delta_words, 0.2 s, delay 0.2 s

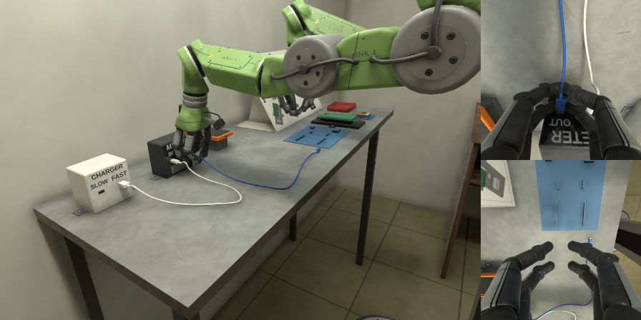R 158 221 929, -1 100 0, 81 1 -59, 22, tips 18 -19 147, 18 19 146, -18 19 146, -18 -19 147. L -143 300 765, -16 98 14, -58 2 -81, 0, tips 18 5 144, 18 -4 144, -18 -13 146, -18 12 146. Base. Camera 343, -2 38 92, 100 5 0

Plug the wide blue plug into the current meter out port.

R right 0 tipaway 0 open 1t500500500i500500500r500500499 L left 5 up 2 away 4 tipaway 0 open 1t500475484i500536473m500541472r500459472 B500500500
